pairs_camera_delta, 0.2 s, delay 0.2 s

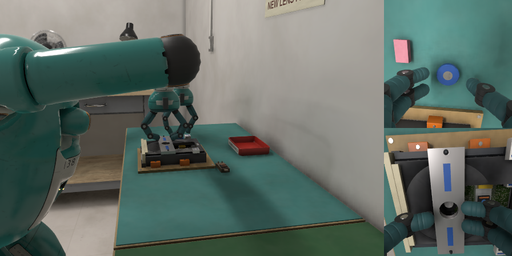R -79 35 899, 0 97 25, 98 -5 17, 29, tips 0 -24 130, 12 22 131, -12 22 131. L -45 4 1074, -5 97 25, 98 0 18, 46, tips 0 32 145, 12 -31 147, -12 -31 147. Base. Camera 324, 0 -97 -26

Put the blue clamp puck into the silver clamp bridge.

R: position x=+0 y=-8 z=-2 grip=+1 thumb thumb_x=+0 thumb_y=+0 thumb_z=+1 index index_x=+0 index_y=+0 index_z=+0 middle middle_x=+0 middle_y=+1 middle_z=+0 | L: position x=+0 y=+7 z=+2 grip=+1 thumb thumb_x=+0 thumb_y=+0 thumb_z=+0 index index_x=+0 index_y=+0 index_z=+0 middle middle_x=+0 middle_y=+0 middle_z=+0 | base forward=+0 left=+0 turn_left=+0.0
